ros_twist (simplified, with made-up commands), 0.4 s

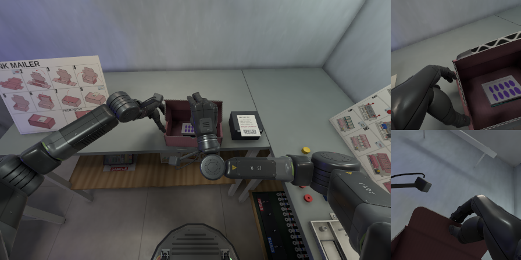R 490 9 1017, 95 22 -22, 23 -2 97, 0, tips 16 39 123, 25 55 127, 7 52 125, -10 41 56, -22 42 51. L 539 128 867, -1 -38 -92, -100 -5 3, 85, tips 14 3 124, 24 -97 125, 7 -98 125, -10 -40 66, -21 -39 59. Base. Head 0 50. Camera 81 0 1384, 62 0 -79, 0 -100 0

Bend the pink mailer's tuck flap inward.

right_twist: {linear: {x: -0.006, y: 0.002, z: -0.085}, angular: {x: -0.02, y: -0.84, z: -0.02}}
right_gripper: {position: 0.000}
right_thumb: {thumb_x: 0.000, thumb_y: 0.001, thumb_z: 0.002}
right_index: {index_x: 0.000, index_y: 0.000, index_z: 0.000}
right_middle: {middle_x: 0.000, middle_y: 0.000, middle_z: 0.000}
right_ring: {ring_x: 0.000, ring_y: 0.004, ring_z: -0.001}
right_little: {little_x: 0.000, little_y: 0.000, little_z: 0.000}
left_twist: {linear: {x: -0.001, y: 0.000, z: 0.001}, angular: {x: 0.00, y: 0.00, z: 0.00}}
left_gripper: {position: 0.066}
left_thumb: {thumb_x: 0.002, thumb_y: 0.002, thumb_z: 0.002}
left_index: {index_x: 0.000, index_y: 0.000, index_z: 0.000}
left_middle: {middle_x: 0.000, middle_y: 0.000, middle_z: 0.000}
left_ring: {ring_x: 0.000, ring_y: 0.000, ring_z: 0.000}
left_little: {little_x: 0.000, little_y: 0.000, little_z: 0.000}
cmd_vel: {linear: {x: 0.000, y: 0.000}, angular: {z: 0.000}}
head: {pan: 0.00, tilt: 0.00}
